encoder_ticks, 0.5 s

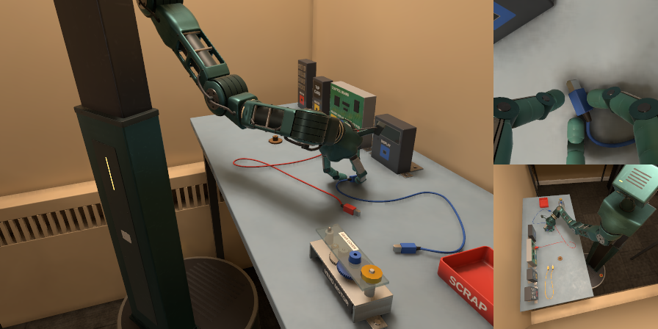R joints 98 42 51 67 -95 83, 176 -536 25, 45 -12 -89, -89 -5 -45, 28, tips 0 -22 152, 20 11 153, -19 11 153. Torso joints 677. Base. Camera -589 -867 461, 67 60 -44, 64 -77 -6
3161,2522,2629,2811,967,2988,28,0,-22,152,20,11,153,-19,11,153,677,0,0,2048

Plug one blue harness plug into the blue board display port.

3163,2523,2623,2811,969,2982,17,0,-17,152,15,8,153,-14,8,153,677,0,0,2048
